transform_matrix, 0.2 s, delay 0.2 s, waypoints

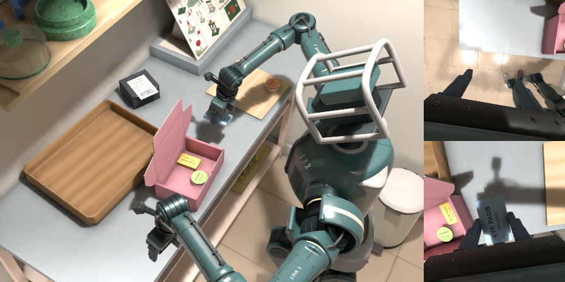R 423 -297 983, 19 -8 -98, -32 -95 2, 53. L 433 293 1116, 16 -8 -98, -43 -90 0, 86. Base. Camera 194 867 2290, 13 -62 -77, -97 -23 1
right matrix: 0.929 -0.315 0.192 0.423 -0.306 -0.949 -0.080 -0.297 0.207 0.015 -0.978 0.983; gripper: 0.053
left matrix: 0.891 -0.426 0.157 0.433 -0.419 -0.905 -0.076 0.293 0.175 0.002 -0.985 1.116; gripper: 0.086
base: 0.000 0.000 0.000

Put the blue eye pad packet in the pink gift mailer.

right matrix: 0.931 -0.311 0.192 0.452 -0.303 -0.950 -0.073 -0.208 0.205 0.009 -0.979 0.981; gripper: 0.052
left matrix: 0.891 -0.426 0.157 0.433 -0.419 -0.905 -0.076 0.292 0.175 0.001 -0.985 1.116
base: -0.001 0.000 0.000
